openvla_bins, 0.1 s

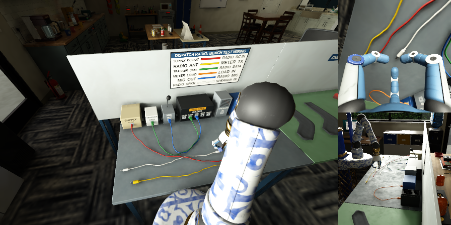R 299 205 749, 3 71 70, -30 -66 69, 28, tips 0 -22 132, 19 11 132, -19 11 133. Base. Head -10 42. Camera 721, 0 -74 -67

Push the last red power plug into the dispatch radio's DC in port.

145 133 128 126 135 138 50 128 128 128 128 128 128 128 128 128 128 128 128 128 128
